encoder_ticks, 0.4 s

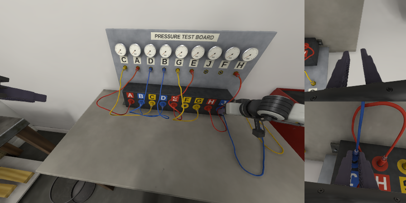R joints 86 85 -99 122 -133 57 -116, 503 -418 70, 63 -14 -77, 21 98 0, 14. L joints 117 90 -87 131 -97 82 -139, 442 369 264, 64 -1 -77, 0 100 0, 26. Torso joints 359. Base. Head -4 42. Camera 153 -6 485, 74 -5 -67, -7 -100 0
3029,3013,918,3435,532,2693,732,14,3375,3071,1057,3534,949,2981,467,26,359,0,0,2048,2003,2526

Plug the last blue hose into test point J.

3044,2976,899,3377,542,2673,721,0,3368,3069,1051,3534,941,2973,470,26,363,0,0,2048,2002,2526
